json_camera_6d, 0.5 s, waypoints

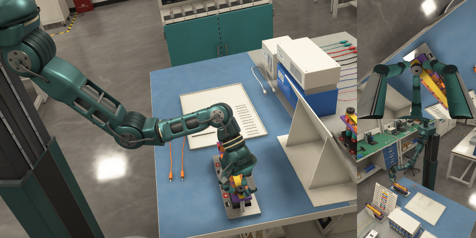R 186 206 988, 17 80 57, -49 -44 76, 33, tips 0 -24 152, 21 12 152, -22 12 153. Base. Camera 880, -18 -80 -57
{"arm": {"position": [0.186, 0.206, 0.988], "rotation": [-0.858, 0.404, -0.317, -0.486, -0.438, 0.756], "gripper": 0.033, "thumb": [0.000, -0.024, 0.152], "index": [0.021, 0.012, 0.152], "middle": [-0.022, 0.012, 0.153]}, "base": [0.000, 0.000, 0.000]}

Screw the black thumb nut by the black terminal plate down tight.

{"arm": {"position": [0.185, 0.205, 0.987], "rotation": [-0.364, 0.589, -0.721, -0.913, -0.075, 0.400], "gripper": 0.010, "thumb": [0.000, -0.017, 0.152], "index": [0.015, 0.009, 0.152], "middle": [-0.015, 0.009, 0.152]}, "base": [0.000, 0.000, 0.000]}
